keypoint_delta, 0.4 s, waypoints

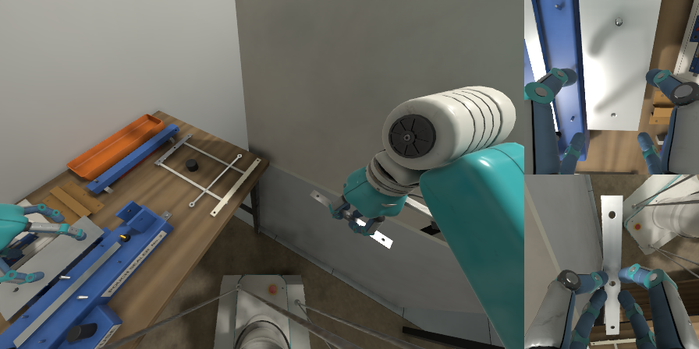R 173 327 134, 1 100 0, -100 1 -8, 20, tips 0 -14 122, 19 0 123, 0 19 123, -16 0 123. L -419 357 84, 0 100 0, -96 0 -28, 96, tips 0 55 124, 55 0 123, 0 -55 123, -54 0 123. Base. Head 0 55. Camera 453, 0 82 57, 100 0 0

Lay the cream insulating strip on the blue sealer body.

R500500500485500499516499502t500508496i487500494m500487494r513500494 L573442542537499478460499521t500491500i482500500m500519500r519500500 B500500500
